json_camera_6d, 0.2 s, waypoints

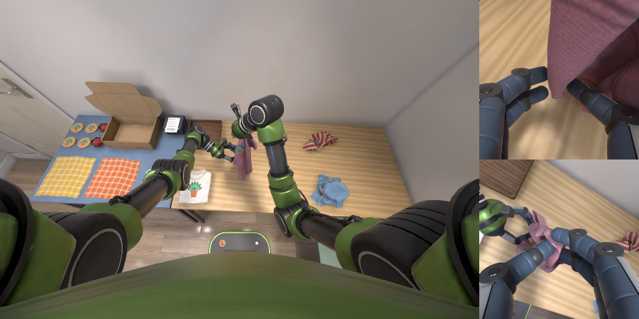R 19 -120 717, 3 -11 99, 85 -52 -9, 0, tips 0 -11 144, 12 1 146, -12 1 145. L -19 -32 977, 80 12 59, 22 85 -48, 18, tips 0 17 146, 12 -18 146, -12 -18 146. Base. Head 0 63. Camera 1003, 0 -45 -89
{"right": {"position": [0.019, -0.120, 0.717], "rotation": [-0.528, -0.846, -0.077, 0.849, -0.522, -0.087], "gripper": 0.000, "thumb": [0.000, -0.011, 0.144], "index": [0.012, 0.001, 0.146], "middle": [-0.012, 0.001, 0.145]}, "left": {"position": [-0.019, -0.032, 0.977], "rotation": [0.558, -0.517, -0.650, 0.223, 0.847, -0.482], "gripper": 0.018, "thumb": [0.000, 0.017, 0.146], "index": [0.012, -0.018, 0.146], "middle": [-0.012, -0.018, 0.146]}, "base": [0.000, 0.000, 0.000], "head": [0.001, 1.099]}

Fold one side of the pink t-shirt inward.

{"right": {"position": [0.019, -0.120, 0.717], "rotation": [-0.528, -0.846, -0.077, 0.849, -0.522, -0.087], "gripper": 0.000, "thumb": [0.000, 0.016, 0.128], "index": [0.012, -0.021, 0.133], "middle": [-0.012, -0.018, 0.134]}, "left": {"position": [-0.019, -0.032, 0.977], "rotation": [0.558, -0.517, -0.650, 0.223, 0.847, -0.482], "gripper": 0.010, "thumb": [0.000, 0.012, 0.146], "index": [0.012, -0.014, 0.146], "middle": [-0.012, -0.014, 0.146]}, "base": [0.000, 0.000, 0.000], "head": [0.001, 1.099]}
